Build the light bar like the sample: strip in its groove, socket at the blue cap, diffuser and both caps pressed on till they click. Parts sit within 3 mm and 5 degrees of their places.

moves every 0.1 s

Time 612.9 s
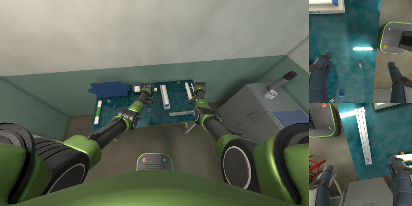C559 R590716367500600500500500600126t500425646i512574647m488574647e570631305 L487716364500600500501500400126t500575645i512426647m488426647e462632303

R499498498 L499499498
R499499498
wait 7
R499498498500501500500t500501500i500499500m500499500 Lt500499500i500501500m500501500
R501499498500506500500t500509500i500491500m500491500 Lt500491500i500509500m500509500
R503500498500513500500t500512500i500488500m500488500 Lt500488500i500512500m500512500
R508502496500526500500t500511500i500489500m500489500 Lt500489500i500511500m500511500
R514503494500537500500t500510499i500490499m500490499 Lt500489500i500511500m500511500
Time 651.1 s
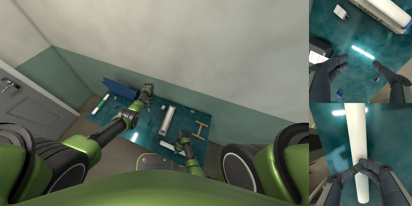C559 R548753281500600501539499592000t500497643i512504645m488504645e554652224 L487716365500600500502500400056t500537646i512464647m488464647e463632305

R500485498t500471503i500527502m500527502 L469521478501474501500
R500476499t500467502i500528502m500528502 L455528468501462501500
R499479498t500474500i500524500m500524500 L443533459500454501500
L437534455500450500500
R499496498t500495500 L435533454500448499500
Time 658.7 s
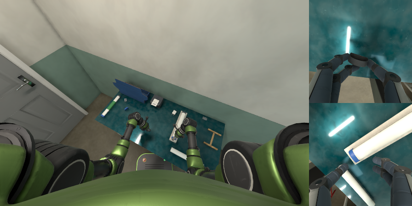C559 R549736305500600500581500559057t500462646i512537646m488536647e555654231 L477738321500600500592500460026t500522648i512466651m488492646e446655246

B532550521
B534553523
B536556524
B537558524
B538559525
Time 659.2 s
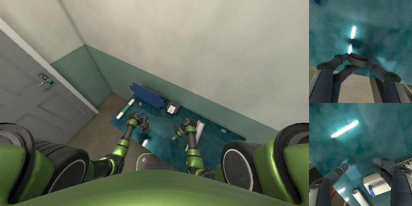C559 R550736304500600500581500559057t500462646i512537646m488536647e556654231 L477738321501600500592499460026t500522648i512466651m488492646e448655246

B538560525
B537559525
B536558524
B536556524
B534553522
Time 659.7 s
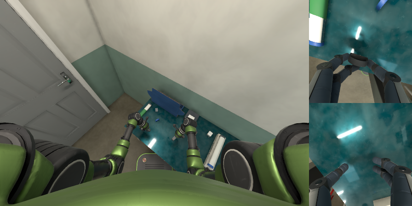C559 R550736304501600500581500559057t500462646i512537646m488536647e556654230 L478738321501600500592499460026t500522648i512466651m488492646e448655246

B532549521
B529545519
B526541517
B523536515
B520530513
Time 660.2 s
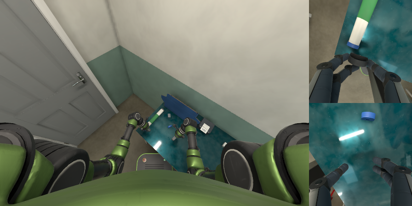C559 R550736304501600500581499559057t500462646i512537646m488536647e555654231 L478738320501600500592499460026t500522648i512466651m488492646e447655246

B516524511
B511518508
B507511505
hold
hold
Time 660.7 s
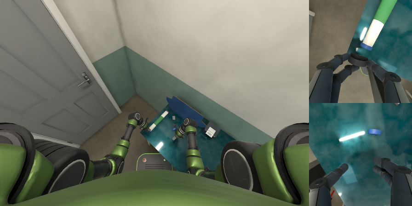C559 R551736304501600500581499559057t500462646i512537646m488536647e554654232 L478738320501600500592499460026t500522648i512466651m488492646e446655247

R502500499
hold
hold
hold
hold
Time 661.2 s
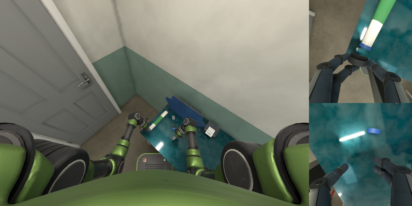C559 R550736305501600500581500559057t500462646i512537646m488536647e553654233 L477738321501600500592499460026t500522648i512466651m488492646e445655247

hold
hold
hold
hold
hold
